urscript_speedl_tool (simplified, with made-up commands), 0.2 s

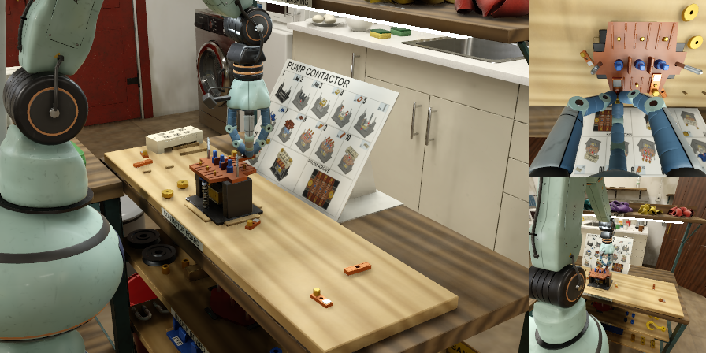R -32 431 1223, 0 100 0, -3 0 100, 5, tips 0 -10 146, 9 5 146, -9 5 146. Base. Camera 589, 0 37 93, 100 0 0

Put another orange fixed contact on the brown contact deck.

speedl(in_tool([0.002, 0.006, 0.031, 0.00, 0.00, 0.00]), a=5)
rq_move(232)
set_thumb([0.000, 0.000, 0.000])
set_index([0.000, 0.000, 0.000])
set_middle([0.000, 0.000, 0.000])
set_base([0.000, 0.000, 0.00])
